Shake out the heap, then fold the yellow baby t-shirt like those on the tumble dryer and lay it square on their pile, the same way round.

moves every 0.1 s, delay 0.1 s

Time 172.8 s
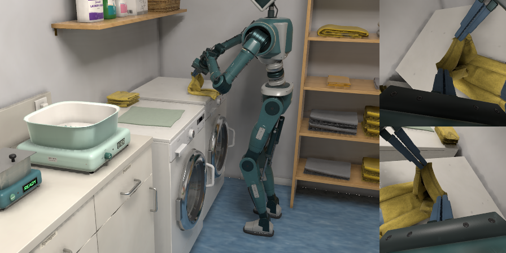C519 R512639947428564473432445548002e607584999 L508640923455564562584555503002e545631819

R518501495509492508500 L518502495496508511500
R517503495509493508500 L518504495496508511500
R518505495509493507500 L518505494496508511500
R518507494509493507500 L518507494496507511500
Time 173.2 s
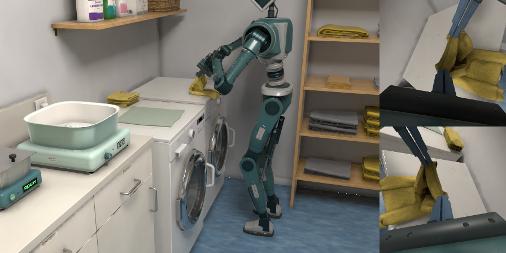C519 R519640945425560472434432533002e613586999 L516641921453560564573567491002e546631814

R518508495509493507500 L518508495496507511500
R518509495509494507500 L518510495496507510500
R517510495508494506500 L517511495496506509500
R516511495507495506500 L516512495497505509500
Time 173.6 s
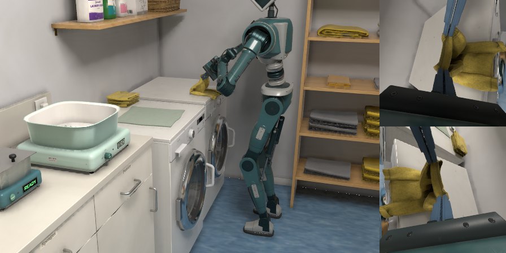C519 R527644943422556473439423517002e619590999 L523644918450556566561577480002e549632809

R514511496507495505500 L514511495497504508500
R512509497506497504500 L512510496498504506500
R508507498504498503500 L508507498498503504500
R504504499 L504504499
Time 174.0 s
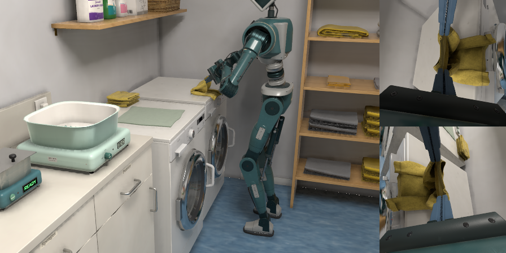C519 R533648941420553473443418506002e624594999 L529649917449553567551582474002e553633805

hold
L500500500
hold
R501500499500499500500 L501501500
R504502498501498501500 L504503499500500502500
R509505498502498502500 L508505497500501503500
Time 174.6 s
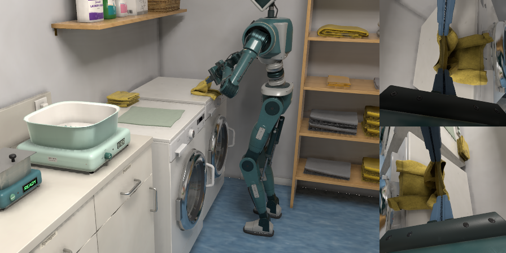C519 R533649941420553473444418505002e624595999 L529649917449553567550582473002e554633805

R513508497503498503500 L512508496499502504500
R514510496503498503500 L514510496498503505500
R515513496504498503500 L515513496498503505500
R515514496504497503500 L514514495498502505500
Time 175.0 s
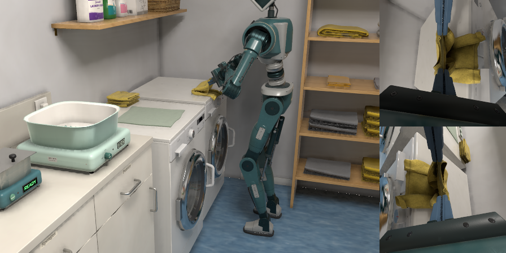C519 R539652939419551472447415500002e628598999 L534653915447551568544585470002e558635802

R514514496504497503500 L513515496498502504500
R513515497504498503500e505506498 L512515496498502504500
R511515497503499502500e503507497 L511516497498502504500
R509514497503499502500 L509515497499502504500
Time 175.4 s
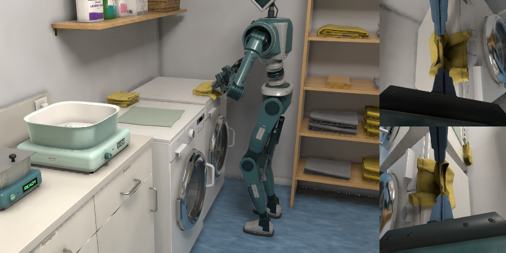C519 R545659937418550472450413493002e631601999 L540659913446550568538587467002e563636800

R507513498503498502500 L507513498499502503500
R506512499 L505512498
R503510499501499501500 L503509499499501501500
R502507499 L502507499
